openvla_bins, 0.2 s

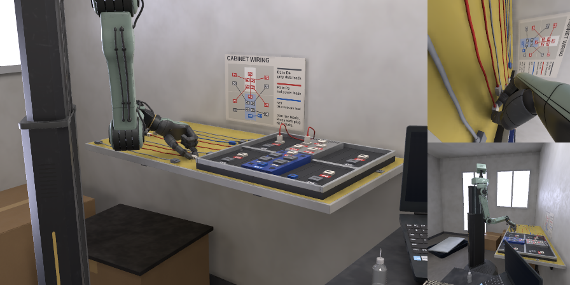R -84 44 1940, 59 74 -31, 65 -21 73, 3, tips 20 42 148, 20 76 151, 8 52 89, -13 48 79. Base. Camera 531, -2 -97 -24

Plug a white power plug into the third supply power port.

128 128 128 128 128 128 0 128 134 126 129 121 125 128 127 127 128 128 127 128 128 128
